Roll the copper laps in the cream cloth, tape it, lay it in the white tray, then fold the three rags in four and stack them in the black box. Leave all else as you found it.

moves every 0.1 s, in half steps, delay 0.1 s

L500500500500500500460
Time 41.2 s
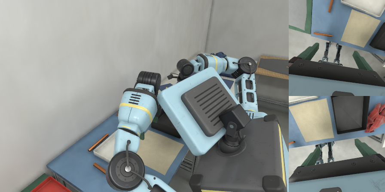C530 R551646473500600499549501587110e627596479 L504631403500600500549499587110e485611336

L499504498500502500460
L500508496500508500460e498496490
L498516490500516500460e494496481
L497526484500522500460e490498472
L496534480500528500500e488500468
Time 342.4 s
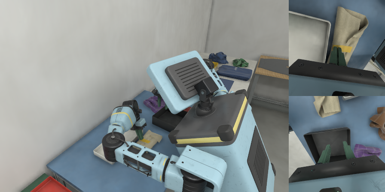C530 R529672505500600500416500554040e598620541 L495702465528595482579467448002e467650398

L500508500497500499500
L500506500
L500506500
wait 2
L502502499
L502500499
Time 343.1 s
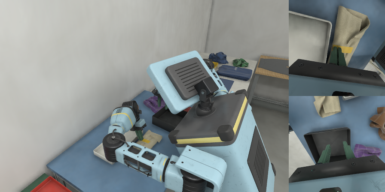C530 R529672505500600500416500554040e598620541 L494703465528594481579466449002e468651399

L500494500503500501500
L500488500503500503500
L502482499507500506500
L508482499509498507500
L517482495515498509500
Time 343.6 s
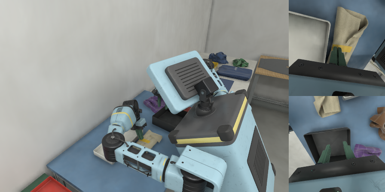C530 R529672505500600500416500554040e598620541 L495700465526595484580470448002e467650398

L525484492522498510500e484482468
L529488492524498509500
L530494494523498508500
L531500495522498506500
L527506497519498505500
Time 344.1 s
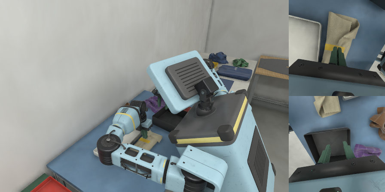C530 R529672505500600500416500554040e598620541 L501697464517598503583487445002e463647390

L524510496517498504500
L523510497517498504500
L519508498512500502500
L513504499507500501500
L504502500504500500500
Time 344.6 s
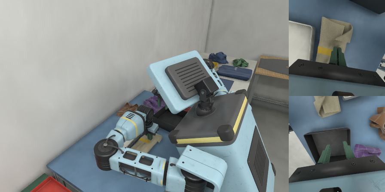C530 R529672505500600500416500554040e598620541 L508699463513597518584499445002e462649386

L502500499
hold
hold
L500502500496500502500
L501504502493500505500
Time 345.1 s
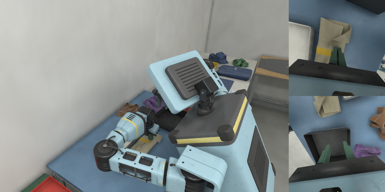C530 R529672505500600500416500554040e598620541 L509699463513597520584500445002e461649385

L502508504488500507500
R500500500 L502510506485500511500
L503510507485500511500
L504508509487500510500
L507506510490500507500
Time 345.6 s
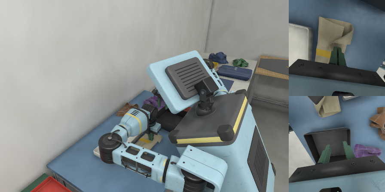C530 R529672505500600500416500554040e598620541 L509701464505599508584500445002e465647393

L509504516493500505500e517488530
L511502519
L513500520
L513502520
L512500523
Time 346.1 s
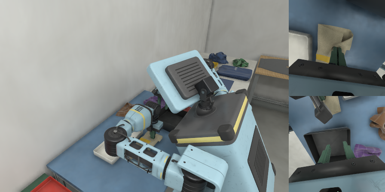C530 R529672505500600500416500554040e598620541 L512702469502600504584500445002e469645401

L510500524
L510500522
L509500520
L509500520
L507500517
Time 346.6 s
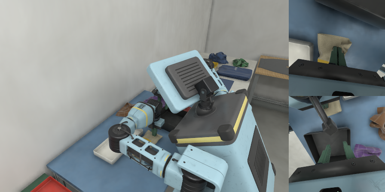C530 R529672505500600500416500554040e598620541 L515702475503600504584500445002e472645406

L503500512
hold
hold
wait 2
L501500502500500500540
L502500504500500500540
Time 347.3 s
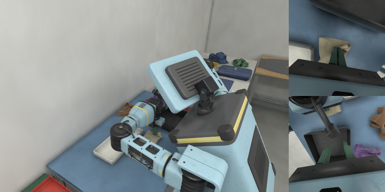C530 R529672505500600500416500554040e598620541 L515702477503600504584500445002e474646408

L501498508500500500540
L502494510500500500537
L504488509502500499500
L503484507
L499480503502500499500
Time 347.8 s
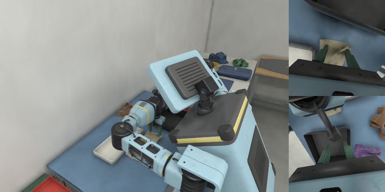C530 R529672505500600500416500555040e598620541 L516701479503600505584500445056e475645410

L499478498501500497500
L497478493503500497500
L493476490504500498500
L493476488504500498500e488482483
L494478487
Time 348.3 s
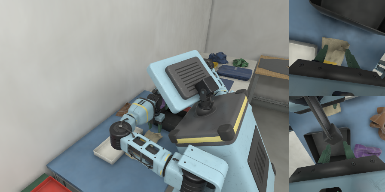C530 R529672505500600500416500554040e598620541 L515695478504600507584500445056e473643407

L495484489
L495490493502500499500
hold
hold
hold
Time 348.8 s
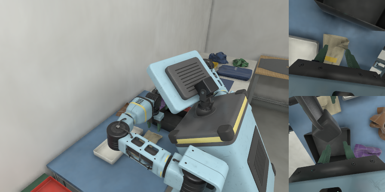C530 R529672505500600500416500554040e598620541 L514691476505599509584501445056e471640404

L500502496498500501460
L502506488498500501460
L502510480498500501460
L502514473496500502466
L502518473494500502500
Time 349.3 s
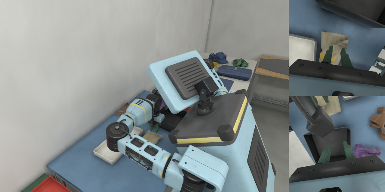C530 R529672505500600500416500554040e598620541 L514693472505600508584500445019e471641403

L502520473494500502500
L503522477
L504522485498500501500
L508522492
L508522499
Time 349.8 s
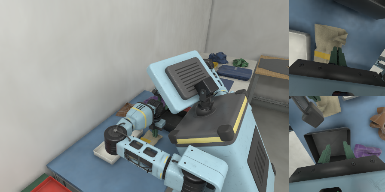C530 R529672505500600500416500554040e598620541 L515698467503600504584500445003e469643401

L508518508
L508510514
L508504518
L508502523
L505502526
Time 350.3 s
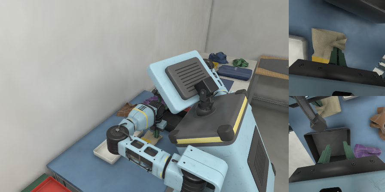C530 R529672505500600500416500554040e598620541 L518702470503600504584500445003e471646404

L500502526
L500502524
L497502523
L497502523
L494502522e509494511
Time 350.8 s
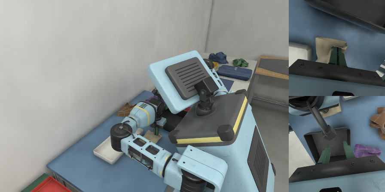C530 R529672505500600500416500554040e598620541 L517702477503600504584500445003e474646409

L492502521
L490500517
L492496512
L493490509
L496482506502500499500
